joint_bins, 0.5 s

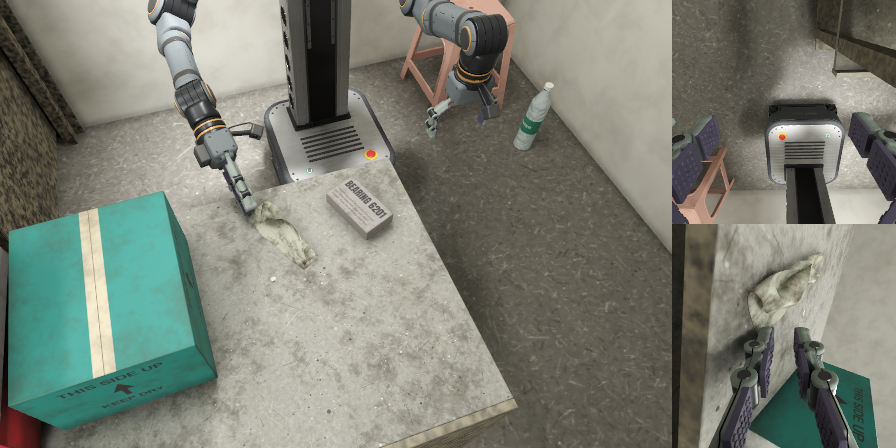R joints 1 41 95 55 -32 68, 633 -370 813, 89 18 -43, 39 19 90, 18. L joints 45 -16 70 -13 -115 6, 597 96 829, 0 0 -100, 0 -100 0, 106. Torso joints 607. Camera 1212 -388 1590, -52 18 -84, 32 95 1

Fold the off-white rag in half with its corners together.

129 145 134 146 112 80 42 128 128 128 128 128 128 255 128
